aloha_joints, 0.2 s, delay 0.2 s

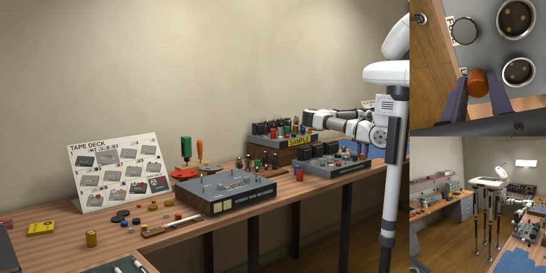R joints -9 95 91 113 -94 -87 165, 547 -335 74, 0 0 -100, 100 2 0, 26. Torso joints 603. Base. Camera -560 1444 610, 81 -55 -21, -57 -82 -3
[-0.161, 1.650, 1.585, 1.977, -1.641, -1.526, 2.883, 0.24, 0.603, 0.000, 0.000, 0.000]

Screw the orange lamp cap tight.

[-0.160, 1.652, 1.584, 1.976, -1.642, -1.526, 2.873, 0.37, 0.603, 0.000, 0.000, 0.000]
